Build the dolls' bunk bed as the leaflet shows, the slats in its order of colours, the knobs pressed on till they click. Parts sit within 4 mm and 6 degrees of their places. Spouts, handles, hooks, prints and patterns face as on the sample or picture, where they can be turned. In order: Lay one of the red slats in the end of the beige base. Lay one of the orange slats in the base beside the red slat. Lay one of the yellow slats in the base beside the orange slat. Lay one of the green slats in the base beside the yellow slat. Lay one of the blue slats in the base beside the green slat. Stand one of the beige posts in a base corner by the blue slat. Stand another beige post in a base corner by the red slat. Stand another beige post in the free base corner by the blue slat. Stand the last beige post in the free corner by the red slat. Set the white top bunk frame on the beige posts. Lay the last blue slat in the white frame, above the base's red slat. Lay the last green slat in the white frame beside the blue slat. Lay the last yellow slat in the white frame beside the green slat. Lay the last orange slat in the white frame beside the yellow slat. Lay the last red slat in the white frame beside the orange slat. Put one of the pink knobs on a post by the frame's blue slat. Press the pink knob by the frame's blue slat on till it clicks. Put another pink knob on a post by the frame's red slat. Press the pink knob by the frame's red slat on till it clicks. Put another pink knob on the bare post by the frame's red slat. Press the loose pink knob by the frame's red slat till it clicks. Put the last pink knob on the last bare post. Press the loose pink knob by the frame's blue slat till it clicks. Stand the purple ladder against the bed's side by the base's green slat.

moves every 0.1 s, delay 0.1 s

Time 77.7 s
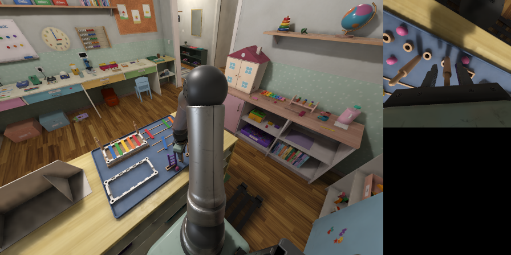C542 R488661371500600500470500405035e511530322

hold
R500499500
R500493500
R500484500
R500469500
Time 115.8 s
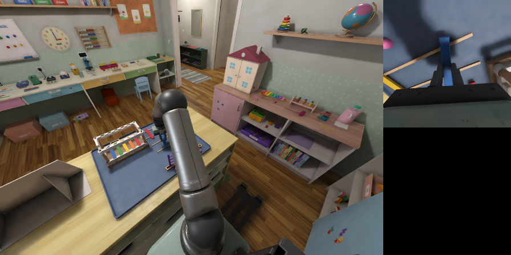C542 R453667411500600500407500463018e487556348

R490451499500498500500
R485452499500497500500
R479454500500496500500
R471460500500495500500
R464466499500493500500
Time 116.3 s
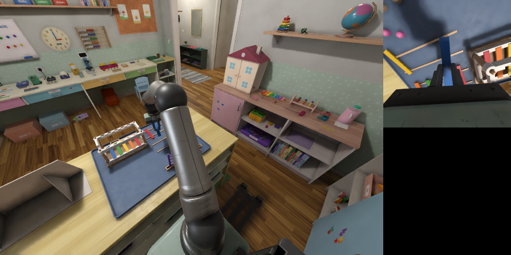C542 R446644411500600500409500459018e487547340

R457477499500492500500
R452486499500491500500
R449492499500491500500
R450494499500491500500
R454498499500491500500
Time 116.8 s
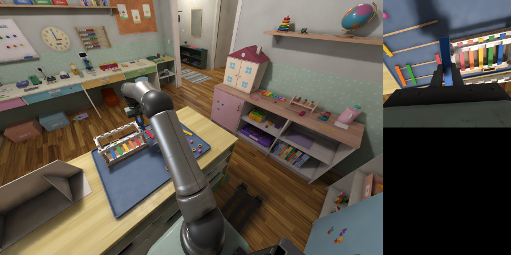C542 R419631410500600500417500444018e476553341

R459503499500492500500
R473512500500495501500
R488519500
R497519501
R499516500
